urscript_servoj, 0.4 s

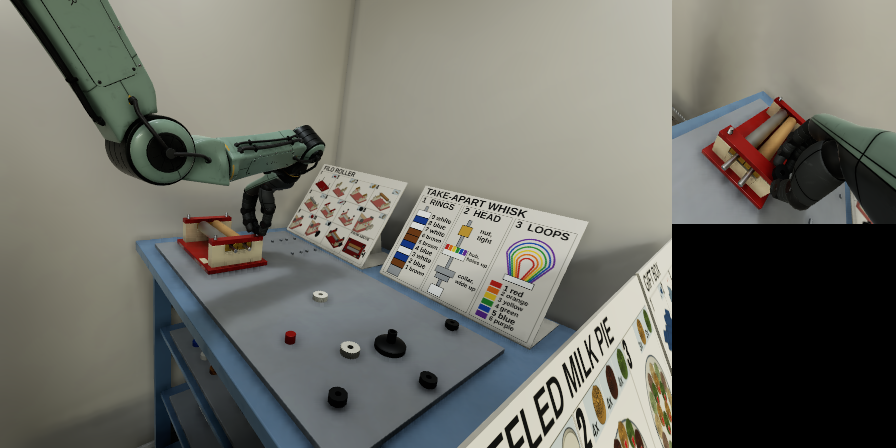R joints -9 24 77 38 -98 -81, 574 204 118, -2 1 -100, -12 99 1, 19, tips 19 35 149, 31 72 150, 8 74 149, -14 51 68. Torso joints 840. Base. Camera 123 -541 370, 68 69 -25, 73 -68 13
servoj([-0.1552, 0.4117, 1.3518, 0.6620, -1.7181, -1.4161])
rq_move(214)
set_thumb([0.019, 0.035, 0.149])
set_index([0.031, 0.072, 0.150])
set_middle([0.008, 0.074, 0.149])
set_ring([-0.014, 0.051, 0.068])
set_torso([0.840])
set_base([0.000, 0.000, 0.0000])

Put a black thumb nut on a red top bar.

servoj([-0.1561, 0.4085, 1.3519, 0.6614, -1.7148, -1.4184])
rq_move(207)
set_thumb([0.019, 0.033, 0.149])
set_index([0.031, 0.073, 0.150])
set_middle([0.008, 0.075, 0.149])
set_ring([-0.013, 0.051, 0.068])
